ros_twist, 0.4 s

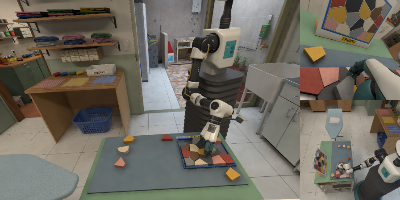R 407 -385 72, 0 0 -100, 54 -84 0, 56, tips 15 11 125, 24 81 125, 6 82 125, -10 42 56, -22 42 51. Base. Camera 778 -831 674, -82 28 -49, 36 93 -6

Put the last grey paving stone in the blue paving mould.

twist: {linear: {x: 0.008, y: -0.003, z: -0.005}, angular: {x: 0.00, y: 0.01, z: 0.00}}
gripper: {position: 0.041}
thumb: {thumb_x: 0.000, thumb_y: 0.000, thumb_z: 0.000}
index: {index_x: 0.000, index_y: 0.000, index_z: 0.000}
middle: {middle_x: 0.000, middle_y: 0.000, middle_z: 0.000}
ring: {ring_x: 0.000, ring_y: 0.000, ring_z: 0.000}
little: {little_x: 0.000, little_y: 0.000, little_z: 0.000}
cmd_vel: {linear: {x: -0.036, y: 0.022}, angular: {z: 0.003}}
